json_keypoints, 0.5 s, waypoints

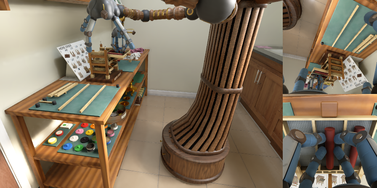R 663 -147 1033, 5 -1 -100, 85 52 3, 28, tips 0 -24 178, 23 1 178, 1 24 178, -24 -1 178. L 674 405 1187, 5 -25 -97, 56 81 -18, 180, tips 0 100 179, 146 0 157, 0 -99 179, -146 0 158. Base. Camera 536 1191 1302, -3 -90 -44, -100 3 0
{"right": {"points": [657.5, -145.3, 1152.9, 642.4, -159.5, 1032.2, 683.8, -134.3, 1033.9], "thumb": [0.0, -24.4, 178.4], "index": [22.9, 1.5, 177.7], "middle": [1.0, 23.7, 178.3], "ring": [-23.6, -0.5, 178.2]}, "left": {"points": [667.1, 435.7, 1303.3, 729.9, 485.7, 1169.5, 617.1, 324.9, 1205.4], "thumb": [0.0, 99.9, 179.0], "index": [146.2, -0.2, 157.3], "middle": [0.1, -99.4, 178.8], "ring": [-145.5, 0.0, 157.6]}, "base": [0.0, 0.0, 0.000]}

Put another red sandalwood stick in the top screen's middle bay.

{"right": {"points": [657.5, -145.9, 1149.6, 648.9, -156.3, 1029.2, 677.9, -138.6, 1030.4], "thumb": [0.0, -21.9, 177.4], "index": [20.4, -0.5, 176.7], "middle": [-1.0, 20.7, 176.8], "ring": [-20.6, 1.5, 176.7]}, "left": {"points": [666.9, 435.6, 1303.5, 729.7, 485.6, 1169.6, 616.9, 324.8, 1205.6], "index": [146.1, -0.2, 157.3], "middle": [0.1, -99.7, 178.8]}, "base": [0.1, 0.1, 0.000]}
